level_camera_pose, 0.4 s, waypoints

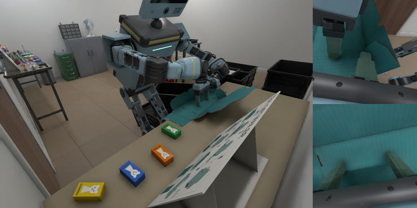R 254 461 802, 13 98 -12, -69 0 -72, 87. L 262 446 898, -74 52 -42, -49 0 87, 0. Base. Camera 478, -3 50 87, 100 5 0
R564615451513598488431500428087 L566611474426552458451500587000 B500500500

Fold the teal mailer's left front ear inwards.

R561612449513599491428503431088 L579605482441558443430500572000
